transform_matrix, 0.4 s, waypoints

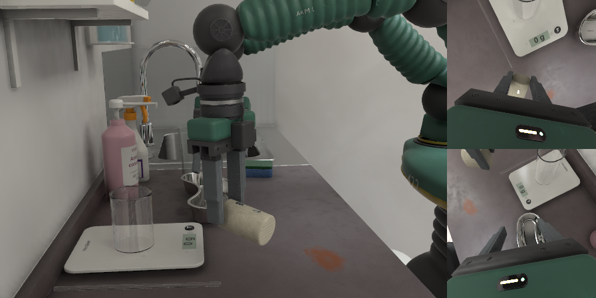R 612 22 109, 8 45 -89, 98 -18 0, 80. L 597 248 109, -3 2 -100, -57 -82 0, 45. Camera 594 886 359, 1 -97 -24, -100 0 -1
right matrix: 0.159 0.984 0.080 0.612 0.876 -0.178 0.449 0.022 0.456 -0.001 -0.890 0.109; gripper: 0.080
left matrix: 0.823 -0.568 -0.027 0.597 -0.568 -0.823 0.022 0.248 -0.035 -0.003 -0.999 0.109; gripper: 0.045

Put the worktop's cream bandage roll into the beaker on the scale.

right matrix: 0.158 0.984 0.081 0.611 0.876 -0.178 0.449 0.022 0.456 0.000 -0.890 0.109
left matrix: 0.848 -0.422 0.320 0.640 -0.395 -0.907 -0.149 0.226 0.353 0.000 -0.936 0.190; gripper: 0.037
